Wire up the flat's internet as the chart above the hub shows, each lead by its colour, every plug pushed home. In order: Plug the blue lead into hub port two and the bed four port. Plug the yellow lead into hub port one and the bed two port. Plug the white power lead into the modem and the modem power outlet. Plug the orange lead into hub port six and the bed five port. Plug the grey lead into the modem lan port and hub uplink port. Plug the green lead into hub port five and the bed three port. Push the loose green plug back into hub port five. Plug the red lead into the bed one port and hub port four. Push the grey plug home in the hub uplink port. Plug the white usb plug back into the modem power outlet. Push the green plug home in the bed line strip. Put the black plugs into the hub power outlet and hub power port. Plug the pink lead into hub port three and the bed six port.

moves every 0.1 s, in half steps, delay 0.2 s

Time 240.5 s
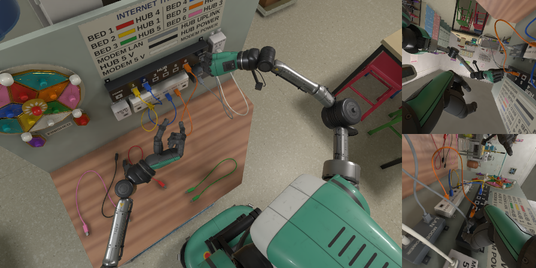C566 R521689403451552570419502442002t516534624i516559625m507545562r489543556l478541551e636687355 L494674333515451586407464496016t515475624i515431625m506457574r490460566l479461560e459705209

hold
R497500507t503533484i507468483
R494500511t505541477i509461476
R494500513t505542476i509460474
R494500513
R494500513i509459474
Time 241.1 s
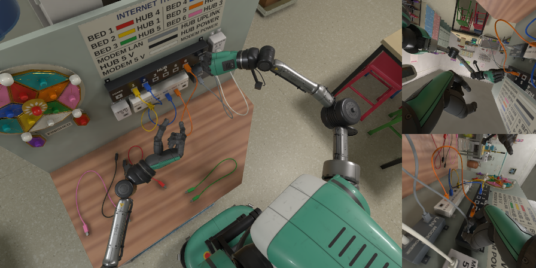C566 R520689404451552570419502441002t516535624i516559625m507545562r489543556l478541551e635687355 L494674333515451586407464496016t515475624i515431625m506457574r490460566l479461560e459705209

R492500515
R491500518
R489500520t503540477i509458473
Rt504540477
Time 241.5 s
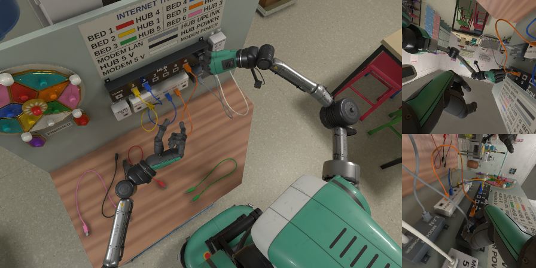C566 R520689405451552570419502441001t517536623i516560625m507545562r489543556l478541551e634687356 L494674332515451586407464496016t515475624i515431625m506457574r490460566l479461560e459705209

R491502520
hold
R491502520500502502500
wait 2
R496502513
R499502506t502531485i506467483
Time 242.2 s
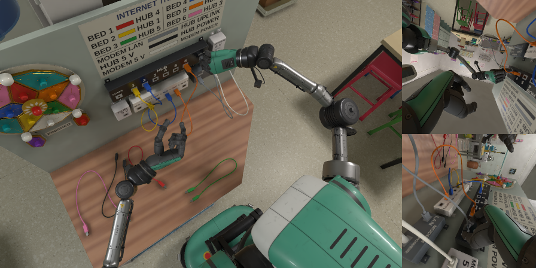C566 R520689405451552570419502441001t518536623i516560625m507545562r489543556l478541551e633687356 L494674332515451586407464496016t515475624i515431625m506457574r490460566l479461560e459705209

R499502504t501511496i502487496
Rt501500500i500501500 L498500502
Rt501499500i500501500
Rt500499500i499502500
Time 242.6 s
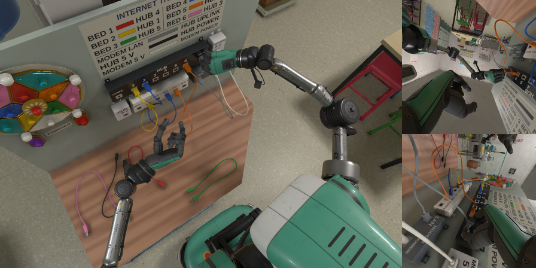C566 R520689405451552570419502441003t518535624i516561626m507545562r489543556l478541551e634687356 L494674333515451586407464496016t515475624i515431625m506457574r490460566l479461560e459705209

Rt500498500i500501500
Rt500497500i500503500
Ri500502499
hold
